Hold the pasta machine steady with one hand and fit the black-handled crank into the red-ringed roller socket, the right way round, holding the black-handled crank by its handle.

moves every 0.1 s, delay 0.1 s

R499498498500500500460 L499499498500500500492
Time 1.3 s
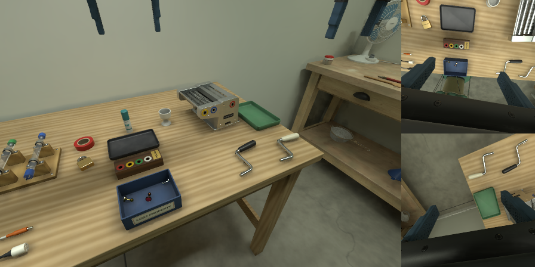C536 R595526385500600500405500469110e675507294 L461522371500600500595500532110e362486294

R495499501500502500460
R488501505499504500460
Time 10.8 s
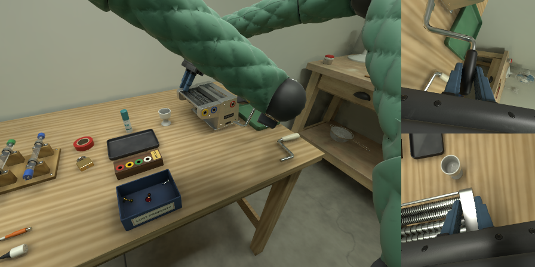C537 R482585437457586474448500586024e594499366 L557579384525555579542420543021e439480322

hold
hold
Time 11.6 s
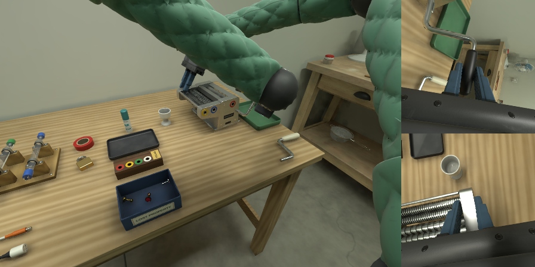C537 R482585437457586474448500586024e593499366 L558573390533551579549419532021e436478320

L496496508501502500500
L496497505
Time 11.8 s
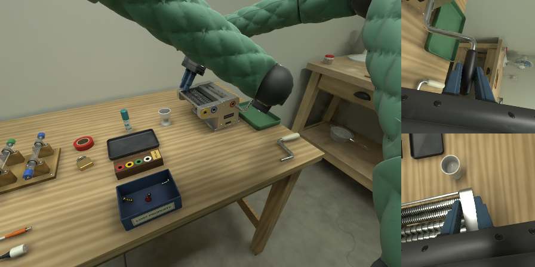C537 R482585437457586474448500586024e594499366 L558572393534550579550419530021e435478320

L497499502
hold
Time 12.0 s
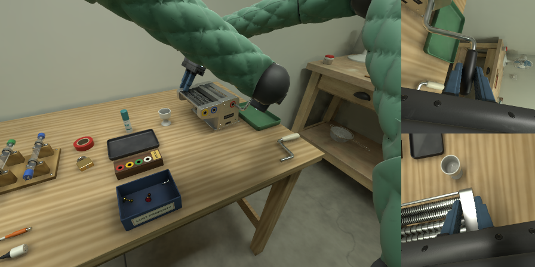C537 R482585437457586474448500586024e594499366 L557572394535550579550419530021e434478320

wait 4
L500497498
hold
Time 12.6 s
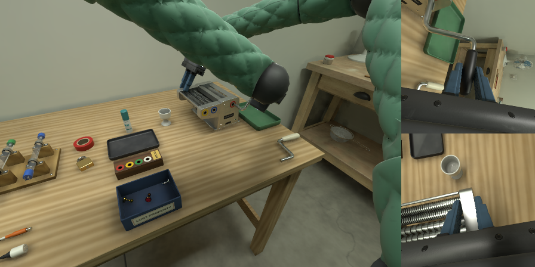C537 R482585437457586474448500586024e594499366 L557572394535550579550419530021e434478320

hold
hold
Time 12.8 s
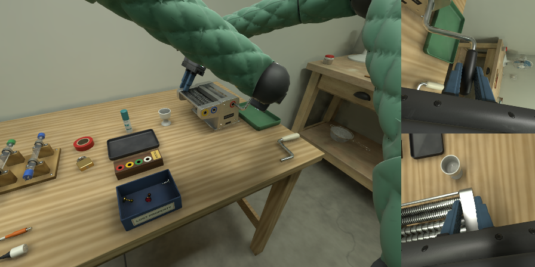C537 R482585437457586474448500586024e594499366 L557571394535550579550419530021e434478320

L499499499
L498499500
L497499501
